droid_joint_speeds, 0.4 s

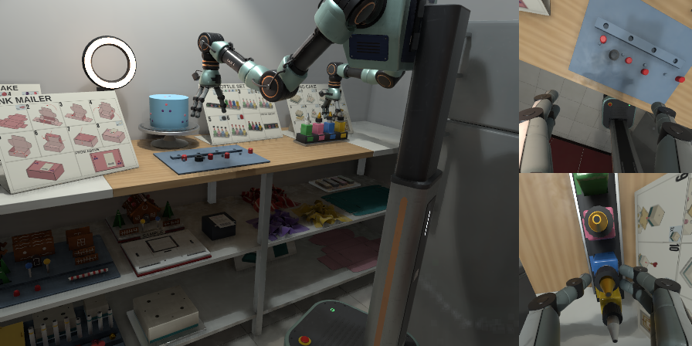R joints 19 44 68 41 -91 9, 480 -572 129, 2 -2 -100, 91 -42 2, 39, tips 0 -29 146, 12 27 147, -12 27 147. L joints 38 -6 78 -5 -115 91, 589 196 220, 0 0 -100, 0 -100 0, 126, tips 0 75 145, 12 -74 147, -12 -74 147. Torso joints 891. Base. Camera -376 1215 466, 55 -77 -32, -80 -60 6

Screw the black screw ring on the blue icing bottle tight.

[0.00, 0.02, -0.04, 0.07, 0.02, -2.13, 0.69, 0.000, 0.000, 0.000, 0.000, 0.000, 0.000, 0.000, 0.000, 0.000, 0.00, 0.00, 0.00, 0.00, 0.00, 0.00, 0.00, 0.000, 0.000, 0.000, 0.000, 0.000, 0.000, 0.000, 0.000, 0.000, 0.000, 0.000, 0.000, 0.000]
